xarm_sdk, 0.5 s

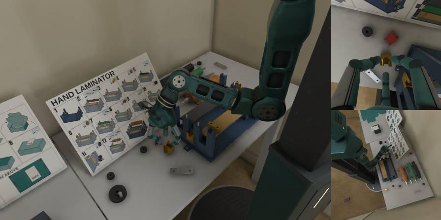R 245 242 68, 0 0 -100, -4 -100 0, 38, tips 0 -21 153, 20 11 152, -33 19 152. Base. Camera -273 455 695, 69 -30 -66, -45 -89 -7
arm.set_servo_cartesian([245.5, 242.1, 68.3, 179.8, 0.1, -2.5])
arm.set_gripper_position(217)
arm.move_thumb(0.0, -21.3, 152.7)
arm.move_index(19.6, 11.3, 152.3)
arm.move_middle(-32.6, 18.8, 152.4)
base.move(0.0, 0.0, 0.0)

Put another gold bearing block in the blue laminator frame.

arm.set_servo_cartesian([246.5, 241.8, 53.3, 179.8, 0.1, -2.8])
arm.set_gripper_position(211)
arm.move_thumb(0.0, -19.7, 152.6)
arm.move_index(17.3, 10.2, 152.1)
arm.move_middle(-34.8, 19.9, 152.3)
